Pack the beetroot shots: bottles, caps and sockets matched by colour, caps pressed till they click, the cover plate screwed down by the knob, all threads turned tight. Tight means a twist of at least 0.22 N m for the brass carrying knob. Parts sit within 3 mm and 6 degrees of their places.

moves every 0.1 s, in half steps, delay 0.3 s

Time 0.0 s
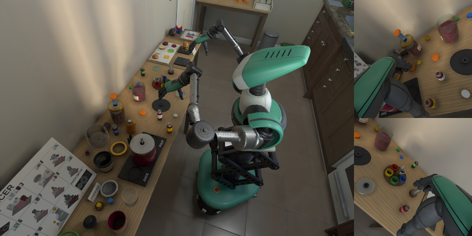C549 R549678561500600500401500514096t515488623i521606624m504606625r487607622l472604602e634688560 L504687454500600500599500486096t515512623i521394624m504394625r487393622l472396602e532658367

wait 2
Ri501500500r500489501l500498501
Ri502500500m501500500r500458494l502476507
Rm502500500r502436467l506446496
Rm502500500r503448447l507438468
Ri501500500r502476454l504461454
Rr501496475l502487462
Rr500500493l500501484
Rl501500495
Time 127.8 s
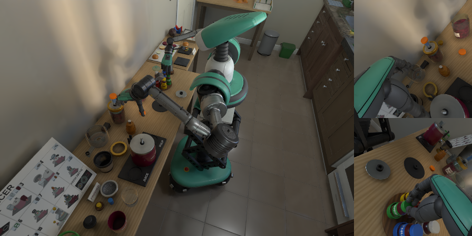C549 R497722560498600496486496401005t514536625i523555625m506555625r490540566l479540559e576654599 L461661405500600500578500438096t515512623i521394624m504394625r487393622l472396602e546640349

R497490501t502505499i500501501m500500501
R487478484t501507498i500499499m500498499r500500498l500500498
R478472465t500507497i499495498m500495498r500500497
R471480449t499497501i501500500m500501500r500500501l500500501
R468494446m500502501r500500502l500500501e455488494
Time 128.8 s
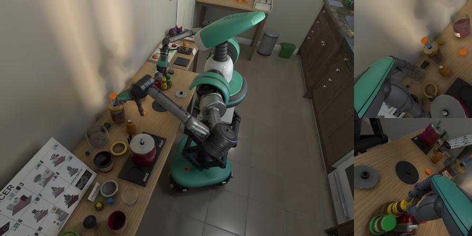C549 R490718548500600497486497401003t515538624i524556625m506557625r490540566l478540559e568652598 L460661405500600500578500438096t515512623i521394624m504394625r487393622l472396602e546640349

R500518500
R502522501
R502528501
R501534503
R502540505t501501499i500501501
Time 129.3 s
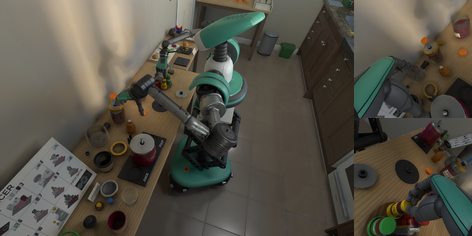C549 R489721547499600497485497401005t514536625i524556625m506556625r490540566l478539560e566653598 L461661405500600500578500438096t515512623i521394624m504394625r487393622l472396602e546640349

Rt501502499m500502501
Ri500502502
R500538504t502503499i500503502m500503501
Rt502504499
R501532507t502505499i501505502m501503501
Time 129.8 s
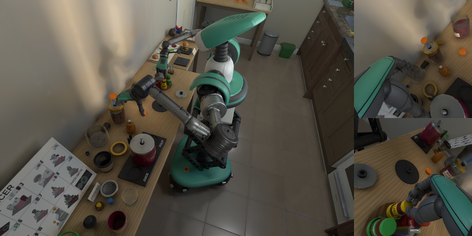C549 R489722547498600496485496401005t514535625i523555624m506555624r490540566l478539560e566653598 L461661405500600500578500438096t515512623i521394624m504394625r487393622l472396602e546640349

R501512507t503506499i501506502
R494490508t503506499i501506502m501503502
R477478510t503506499
R459472511t500502500i500502500m500499500e469486492
R447484513t499498501i500498499m499498499e453490487
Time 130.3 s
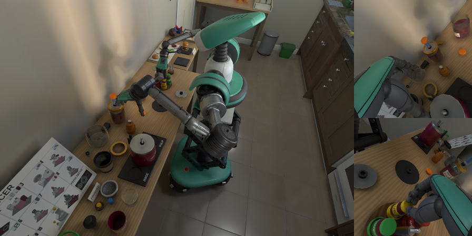C549 R489721547500600496486496401005t516538624i524557626m507558626r490540566l478539560e566654598 L460661405500600500578500438096t515512623i521394624m504394625r487393622l472396602e546641349

R443494513m499498499e452494485
R456510512i500498499
R470512509t499499500
R487520505
R497518501
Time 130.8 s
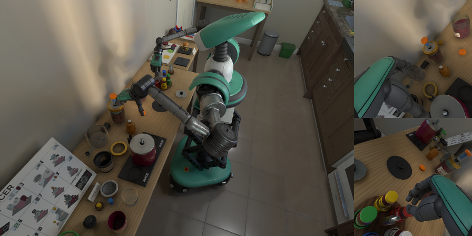C549 R478718550500600497486497401004t516538624i524557626m506557626r490540566l478539560e557652596 L460661405500600500578500438096t515512623i521394624m504394625r487393622l472396602e546640349

R500518500
R500518500
R502522501
R502528501
R502534501i500501501
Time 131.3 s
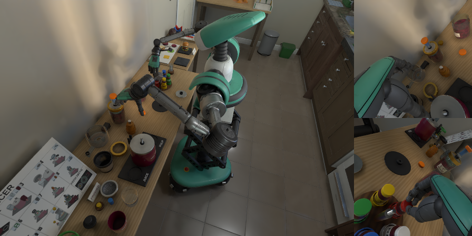C549 R475721551499600496485496401005t515536625i524556625m506556625r490540566l478539560e554654594 L460661405500600500578500438096t515512623i521394624m504394625r487393622l472396602e546640349

R502538501
R501540503t500503499m501502501
hold
Rt501504499i500503502
Rt501505499i500504502
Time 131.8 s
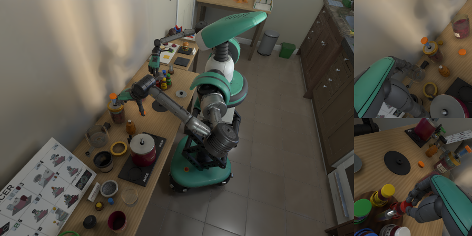C549 R475722551498600496485496401005t515535625i523554624m506555625r490540566l478539560e553654594 L461661405500600500578500438096t515512623i521394624m504394625r487393622l472396602e546640349

R500534504t501506499m500503502
R500512504t501507499i501506502
R501490509
R498478525t501507499i501506502e507486503
R497474544t501502499i500501500e507486503
R500484558t500498500i500498499m500499499e506494502
R499496560t500496501i500497499
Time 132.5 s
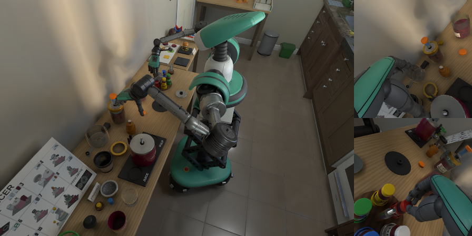C549 R475720552500600496486496401004t515539624i524559626m507558626r490540566l478539560e554654594 L460661406500600500578500438096t515512623i521394624m504394625r487393622l472396602e546640349

R498506547i500498499
R499516530m500499500
R499518513
R498518504
R501518498
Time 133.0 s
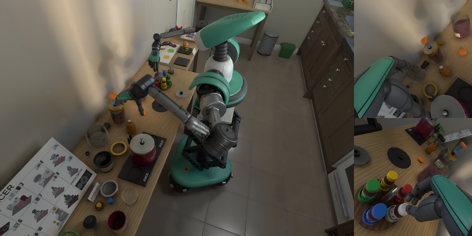C549 R474719565499600496486496401005t515537625i524557626m507557625r490540566l478539560e555653595 L460661406500600500578500438096t515512623i521394624m504394625r487393622l472396602e546640349

R501520498
R502526501
R502532501t500501499
R501538503i500501501m500502501
R501542503t500502499
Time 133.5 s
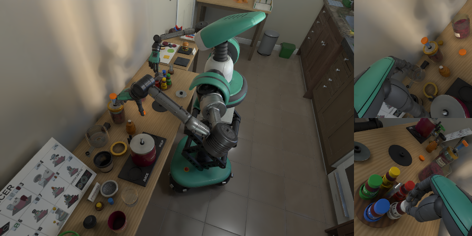C549 R474721566499600496485496401005t515536625i524556625m506555625r490540566l478539560e554655595 L461661405500600500578500438096t515512623i521394624m504394625r487393622l472396602e546640349

R501542503t500503499i500502501m500503501
Rt500504499m500504501
Rt500505499i500504502
R500542504t500506499
R500538504i500502501m500500501r500500499l501500499
R498526504506500496500t501511497i500499500m500496499r500500497l501500498
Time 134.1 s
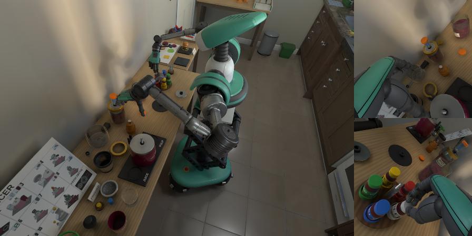C549 R474722565498600496485496401006t515534625i523554624m506556624r490540566l478539560e554655595 L461661405500600500578500438096t515512623i521394624m504394625r487393622l472396602e546640349

R498510504508500497500t502514496i500497499m500495498l501500497e498488499
R498492504t501512496i500498499r500500497
R501478498t501510497i499498499m500499499l500500498
R503466482t500495501i500507501m500507502l501500500
R508462464502500501500t499482502i502517501m500516502r500500502l500500502
R513462443t499474502i501519501m500523502
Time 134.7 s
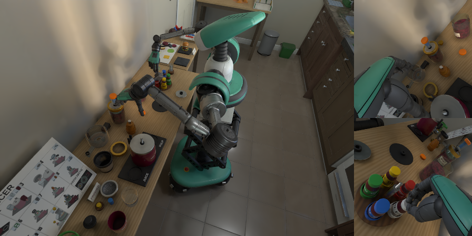C549 R474721566500600499485499401000t516543623i523553624m506553623r490540563l479540557e554653595 L460661405500600500578500438096t515512623i521394624m504394625r487393622l472396602e546640349

R514466424i500518500
R515484407i499510500r499500502l500500501e496486498
R518506397e491490496
R522530394e482500492
R521544396e470508488
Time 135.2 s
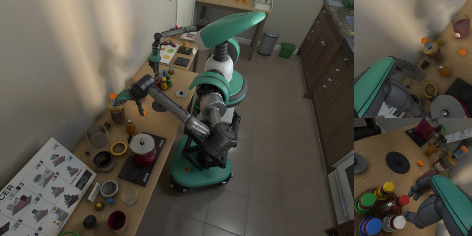C549 R476712555500600500485500401037t515521624i524572625m506574626r491540565l479539559e556650595 L460661405500600500578500438096t515512623i521394624m504394625r487393622l472396602e546640349

R520554398e463512485
R520556400498500499500e461514484
R519552402e453512477
R518552404e450512473
R518548410e451508471
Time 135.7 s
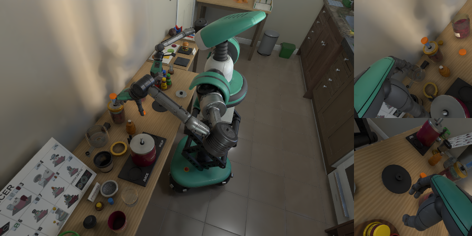C549 R481720528500600501485501401045t514517624i524577625m506577626r490540566l479539559e551650593 L460661405500600500578500438096t515512623i521394624m504394625r487393622l472396602e546640349

R517544423
R512536444
R509530463
R503516482
hold
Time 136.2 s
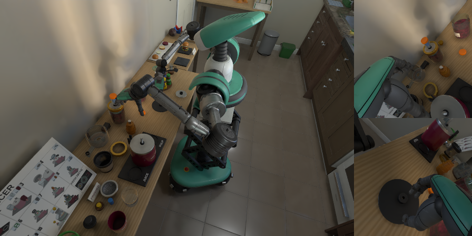C549 R485733504500600500485500401045t514517624i524577625m506577626r490540566l479539559e538653586 L460661405500600500578500438096t515512623i521394624m504394625r487393622l472396602e546640349

hold
R500502500t501502500m500499500
R498514499t501503500
R497526501t501508499i500497500m500496499r500500499l500500499
R497532501t500501500i500499500m500499500r501500500l500499500
R499530502t500507499i500496500m500496499r500500499l500500499
